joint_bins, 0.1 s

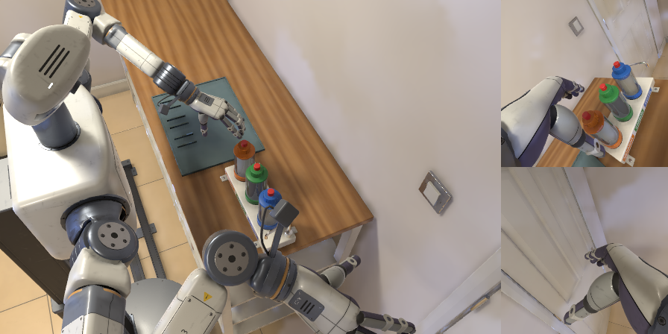R joints 57 109 -21 129 57 -81 131, 435 -504 666, 88 0 -48, 6 -99 12, 96, tips 15 -12 123, 21 106 124, 4 106 125, -13 107 122, -28 104 102. L joints 69 79 -95 135 36 -26 44, 429 184 268, 20 -23 -95, -74 60 -30, 96, tips 15 12 123, 21 -106 124, 4 -106 125, -12 -107 122, -28 -104 102. Torso joints 900. Base. Camera 183 -637 1269, 23 54 -81, 93 -37 1

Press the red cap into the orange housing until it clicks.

done
